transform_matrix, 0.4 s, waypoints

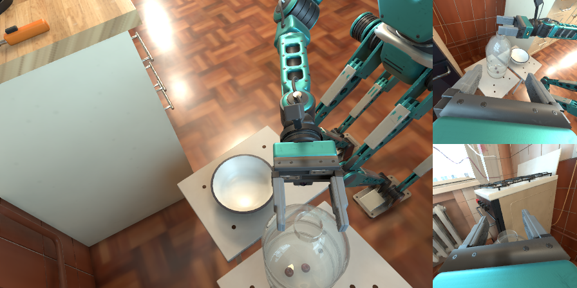R 564 296 829, 50 87 1, 87 -50 0, 72. L 353 441 853, 64 -59 -49, -68 -73 -1, 94. Camera 689 405 1244, -13 -58 -80, -89 43 -17
right matrix: -0.002 0.868 0.497 0.564 -0.005 -0.497 0.868 0.296 1.000 -0.001 0.005 0.829; gripper: 0.072
left matrix: 0.354 -0.683 0.640 0.353 -0.339 -0.731 -0.593 0.441 0.872 -0.007 -0.489 0.853; gripper: 0.094

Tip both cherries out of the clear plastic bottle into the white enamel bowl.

right matrix: 0.002 0.868 0.497 0.564 0.007 -0.497 0.868 0.296 1.000 0.002 -0.007 0.790
